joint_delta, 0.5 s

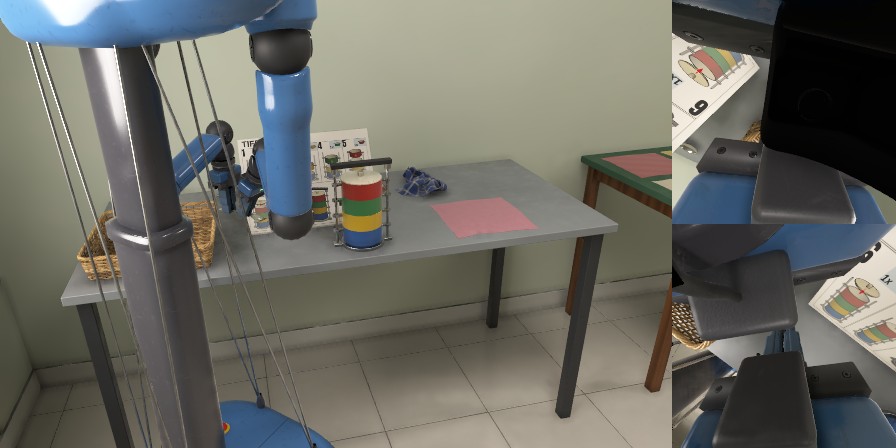R joints -50 1 107 19 -87 -40, 305 161 110, -2 48 -88, 100 4 0, 7. L joints 1 -19 131 0 -112 -89, 302 222 112, -1 0 -100, -100 -4 1, 10. Torso joints 742. Base. Camera -709 -886 715, 74 53 -42, 57 -82 -4

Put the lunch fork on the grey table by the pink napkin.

R500500501500500501493 L500500499500500500520 B500500500
